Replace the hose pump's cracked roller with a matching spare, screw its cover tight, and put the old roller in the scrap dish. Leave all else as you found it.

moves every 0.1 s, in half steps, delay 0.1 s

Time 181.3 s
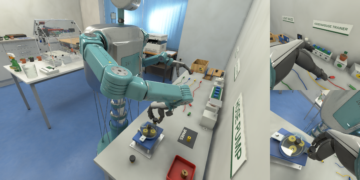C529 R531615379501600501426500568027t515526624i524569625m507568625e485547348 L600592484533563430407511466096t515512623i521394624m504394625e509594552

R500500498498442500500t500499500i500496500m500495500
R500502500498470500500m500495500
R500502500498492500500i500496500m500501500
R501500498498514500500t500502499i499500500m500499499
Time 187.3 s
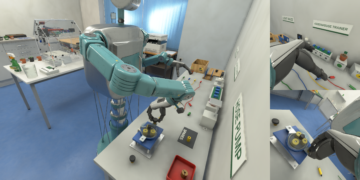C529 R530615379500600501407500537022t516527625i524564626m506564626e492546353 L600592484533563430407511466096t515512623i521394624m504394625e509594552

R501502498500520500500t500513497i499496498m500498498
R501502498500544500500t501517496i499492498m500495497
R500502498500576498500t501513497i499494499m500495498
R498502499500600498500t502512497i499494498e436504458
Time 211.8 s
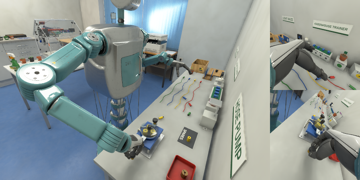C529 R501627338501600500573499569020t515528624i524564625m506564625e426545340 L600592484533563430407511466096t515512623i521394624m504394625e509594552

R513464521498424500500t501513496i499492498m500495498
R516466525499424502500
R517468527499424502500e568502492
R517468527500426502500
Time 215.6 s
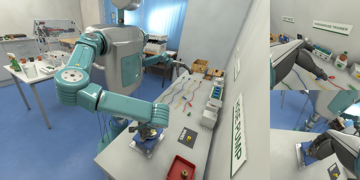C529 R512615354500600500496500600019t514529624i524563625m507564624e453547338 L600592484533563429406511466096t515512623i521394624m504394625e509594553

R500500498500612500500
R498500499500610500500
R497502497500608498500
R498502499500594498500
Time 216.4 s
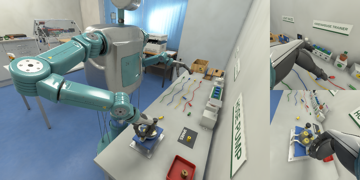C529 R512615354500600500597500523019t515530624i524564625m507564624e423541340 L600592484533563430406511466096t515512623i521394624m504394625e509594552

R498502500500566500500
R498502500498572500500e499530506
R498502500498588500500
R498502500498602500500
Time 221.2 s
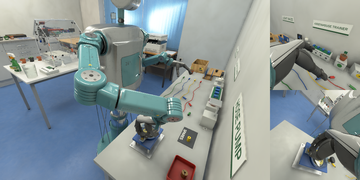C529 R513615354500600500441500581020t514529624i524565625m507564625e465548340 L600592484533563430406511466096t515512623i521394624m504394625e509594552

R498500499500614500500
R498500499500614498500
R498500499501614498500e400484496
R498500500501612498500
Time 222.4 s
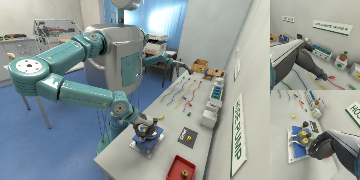C529 R512615354500600500599500511019t515530624i524565625m506564626e422541340 L600592484533563430407511466096t515512623i521394624m504394625e509594552

R499502502500576500500
R499502502500592500500
R500502502500606500500
R500502502500614498500
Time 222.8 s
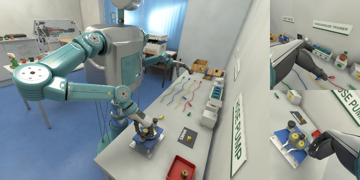C529 R512615354500600500589500454019t515530624i524565625m506564626e422546341 L600592484533563430407511466096t515512623i521394624m504394625e509594552

R500500502500604498500t501509498i499495499m500495498
R500500500500576500500t500502500i500499500m500499500
R500500500500546502500t500499500i500501500m500501500
R500500500500522502500t500499500i500502500m500502500
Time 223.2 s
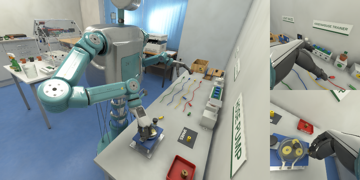C529 R512615354501600500543499410021t515529625i524565626m506564626e435559342 L600592484533563430407511466096t515512623i521394624m504394625e509594552

Rt501499500i500503500m500502500
Rt501498500i500503500m500503500
Rt501495500i500505500m500506500
Ri500503500
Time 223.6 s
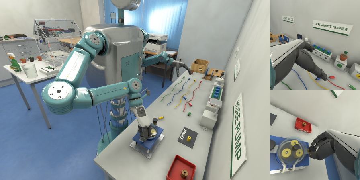C529 R512615354500600500538500408026t515527625i524569626m506567626e437561343 L600592484533563430407511466096t515512623i521394624m504394625e509594552

Rm500503500
R500502500500498500500
R500502502500484500500
R498500500500464500500
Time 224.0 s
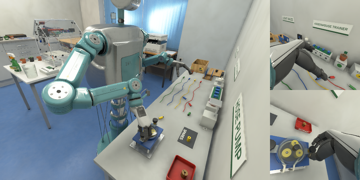C529 R512615354500600500540500408033t515523625i524571626m506571626e437561343 L600592484533563430407511466096t515512623i521394624m504394625e509594552

R498500500500432500500
R498500500500406500500
R498500500500390500500
R500500500500388500500
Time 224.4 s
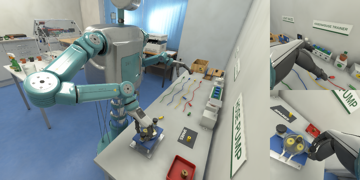C529 R512615354500600500581500441033t515523625i524571626m506571626e427553342 L600592484533563430406511466096t515512623i521394624m504394625e509594552

R501498498500404500500e477452497
R501498498501422498500
R501498498502430500500
R500500498500432500500
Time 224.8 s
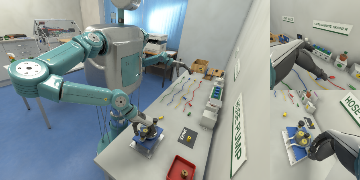C529 R512615354500600500600500502033t515523625i524571626m506571626e421543341 L600592484533563430407511466096t515512623i521394624m504394625e509594552

R501500498500432500500e525498492
R502500500500432500500
R502498500500424500500
R500500502500408500500
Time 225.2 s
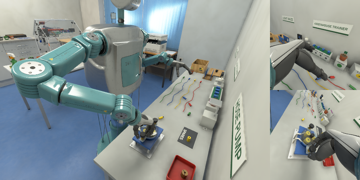C529 R512615353500600499587501549033t515523625i524571626m506571626e425542340 L600592484533563430407511466096t515512623i521394624m504394625e509594552

R500500502500394500500
R502500501502388500500
R502498501500388500500e598520497
R500500502500386500500
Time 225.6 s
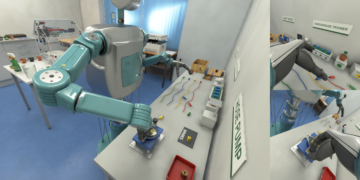C529 R512615354501600500530500595033t515523625i524571626m506571626e438548338 L600592484533563430407511466096t515512623i521394624m504394625e509594552

R500500502498386500500
R500502502499386502500e594504512
R500500500496386501500t500506500i500495500m501494500
R500500498496386501500t500507500i500494500
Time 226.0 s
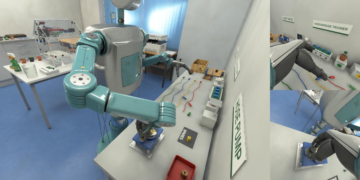C529 R512615354501600501451500587033t515523625i524571626m506571626e458550339 L600592484533563430407511466096t515512623i521394624m504394625e509594552

R500500500496398501500t500507500i500494500m500493500e557492513
R500502500498426500500t500501499i500494499m500493499e539482507
R500502500498454500500t499500499i500494499m500493499
R500500500498480500500t499506498i499497499m500498498
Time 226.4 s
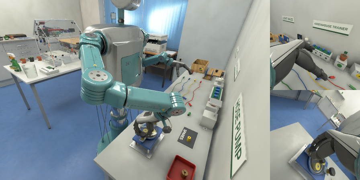C529 R512615354500600500409500542022t516527625i524565626m506564626e470548341 L600592484533563430407511466096t515512623i521394624m504394625e509594552

R501500498498500500500t500513497i499496499m500497498
R501500498500520500500t501519495i499494498m500495497
R500500500500544500500t501514497i499494498e484498494
R498502500500576500500t501511497
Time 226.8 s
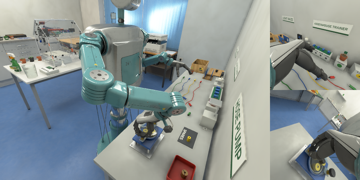C529 R513615354500600500411500546020t515529624i524564625m507564625e470548342 L600592484533563430407511466096t515512623i521394624m504394625e509594552

R498500499500600500500t502511497
R498500499500612500500t502513497
R500500498500614498500t503515496
R498500499500614498500t503516495i499493498m499493497
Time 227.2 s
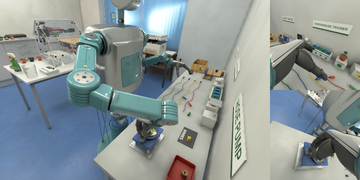C529 R512615354500600499463501593020t515529624i524564625m507564625e461549339 L600592484533563430406511466096t515512623i521394624m504394625e509594552

R498500499502612500500t503517495m499492497
R498502499502612500500i499492498e401480498
R498500500500612498500
R498500500500608498500
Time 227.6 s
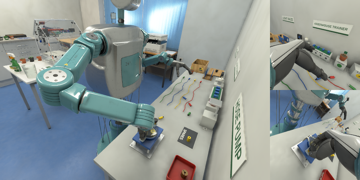C529 R512615354500600499542501591019t515530624i524564625m506564625e441547338 L600592484533563429406511466096t515512623i521394624m504394625e509594553

R496502499500602498500
R496502501500588498500
R498502500500574498500
R498502500502568500500
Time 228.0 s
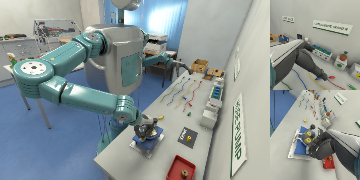C529 R512615354500600499590501544019t515530624i525564625m506564625e426542339 L600592484533563430406511466096t515512623i521394624m504394625e509594553

R497502503502568500500t503515496i498491497
R497502503500570500500
R499502502500570500500e489522507
R499502502500582500500
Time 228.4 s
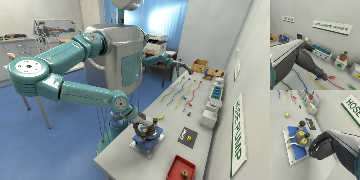C529 R512615354500600500600500496019t515530624i524565625m506564625e421541341 L600592484533563430407511466096t515512623i521394624m504394625e509594552

R499502502500598500500e522554505
R500502502498610500500
R500502502498614499500t503514496
R500500502498596499500t501507498i499496499m500496499
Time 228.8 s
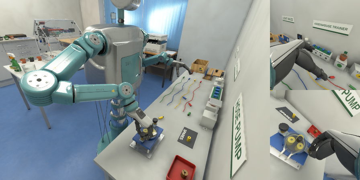C529 R512615354500600500573500432019t516530624i524565625m506564625e425552342 L600592484533563430407511466096t515512623i521394624m504394625e509594552

R499500502500566500500t499500500i500501500m500501500
R499500502500536502500t500499500
R498500500499516502500t500499500i500502500m500502500
R500502500t501498500i500502500m500502500
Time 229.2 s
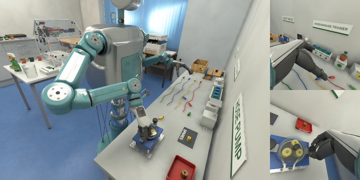C529 R512615354500600500539500408023t515528624i524566625m506566626e436563344 L600592484533563430407511466096t515512623i521394624m504394625e509594552

R500502500500500500500t501497500i500503500m500503500
Rt500495500i500505500m500505500
Ri500503500
hold
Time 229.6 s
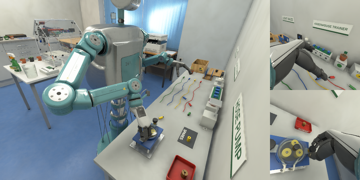C529 R512615354500600500538500408030t515524624i524570625m506570626e437563344 L600592484533563430407511466096t515512623i521394624m504394625e509594552

R500500500500494500500
R500498500500480500500
R500498500500456500500e467462490
R500500500500424500500
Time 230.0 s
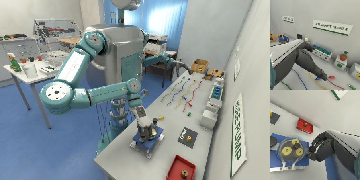C529 R512615354500600500547500412033t515523624i524571625m506571626e435562343 L600592484533563430407511466096t515512623i521394624m504394625e509594552

R500500500500398500500
R498500500500388500500
R500498498500392500500e458436498
R501498498502410500500
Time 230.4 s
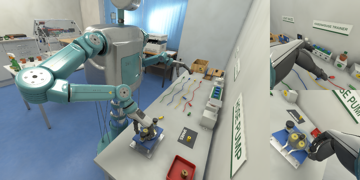C529 R512616354499600499593501464033t515523624i524571625m506571626e423549342 L600592484533563430407511466096t515512623i521394624m504394625e509594553

R501498498501424498500e499466494
R500500498502432500500
R501498496500432500500
R502500500500432500500
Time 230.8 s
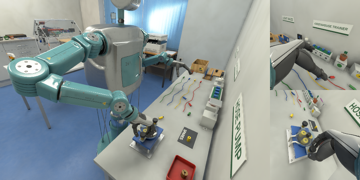C529 R512615354499600500598501518033t515523624i524571625m506571626e421542341 L600592484533563430407511466096t515512623i521394624m504394625e509594552

R502500501500430500500
R500500502500420500500
R500498502500404500500
R502498501502392500500
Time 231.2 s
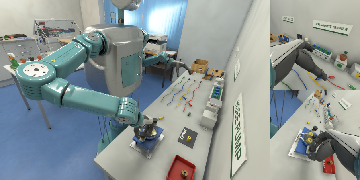C529 R512615353500600499575501566033t515523624i524571625m506571626e427544339 L600592484533563430407511466096t515512623i521394624m504394625e509594552

R502500501502388500500
R502500501500386500500
R500500502498386500500e602512504
R500500500498386500500
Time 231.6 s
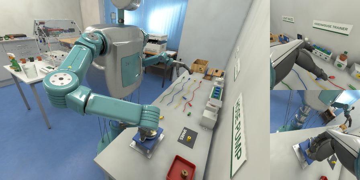C529 R512615354501600501504499600033t515523624i524571625m506571626e445550338 L600592484533563430407511466096t515512623i521394624m504394625e509594552

R500500500496386501500t500502500m500499500
R500502500496386501500t500506500i499495500m500494500
R500500500497386503500e567492514
R500500500499404502500t500505500i500495500m500494500
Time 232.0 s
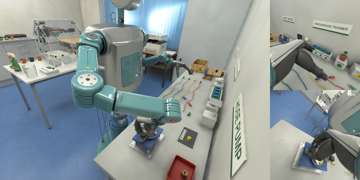C529 R512615354501600500430500572027t515526624i524569625m506568626e463551340 L600592484533563430407511466096t515512623i521394624m504394625e509594552

R500500500498434500500t499500500i500495500m500494500e532480505
R500502500498464500500t500499500i500495500m500494500
Rt500502499i500499499m500499499
R500502498500508500500t501510498i499498499m500498498
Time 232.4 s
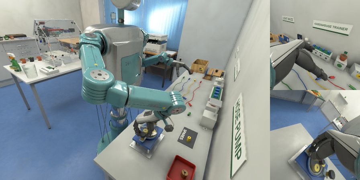C529 R512615354500600500407500537022t515526625i524564626m506563626e471548342 L600592484533563430407511466096t515512623i521394624m504394625e509594552

R501502498500526500500t501516496i499496498m500496497
R500500498500554500500t501517495i499493498m500493497
R498500499500586500500m500492497e460500487
R498500499500606500500t502515496i499492498
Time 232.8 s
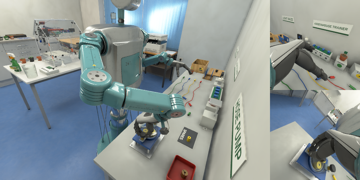C529 R513615354500600500420500560019t515530624i524565625m506564625e469548341 L600592484533563430407511466096t515512623i521394624m504394625e509594552

R498500499500612500500i499493498
R498500499500614500500t503515496
R498500499500614498500
R498500499500614498500
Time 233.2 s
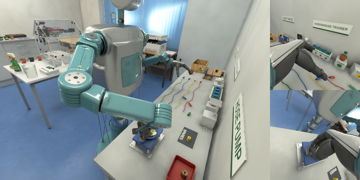C529 R512615354500600499488501599019t514530624i524564625m506564625e455549338 L600592484533563429406511466096t515512623i521394624m504394625e509594553

R498500499502614500500
R498500499502612500500
R496502499500608498500
R496502501500600498500
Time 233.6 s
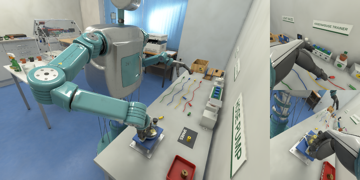C529 R512615354499600499563501578019t515530624i524565625m506564625e435546338 L600592484533563429406511466096t515512623i521394624m504394625e509594553

R496502501502584500500
R496502501502574500500
R497502503500570500500
R497502503500568500500
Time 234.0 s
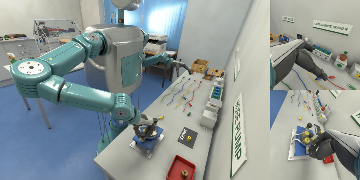C529 R512615354499600500596501529019t515530624i524565625m506564625e423542340 L600592484533563430406511466096t515512623i521394624m504394625e509594553

R497502503500570500500
R499502502500572500500t504514496i498492498e493522506
R499502502500586500500
R499502502500602498500e526558506
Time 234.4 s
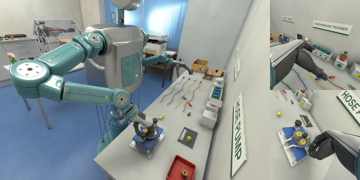C529 R512615354499600500598501478019t515530624i524565625m506564625e421544341 L600592484533563430407511466096t515512623i521394624m504394625e509594552

R500502502500612498500
R500500502500612498500t502511497i499493498m500493498
R500500502498588499500t500504499i500497499m500498499
R500500502498558500500t499500500i500501500m500501500
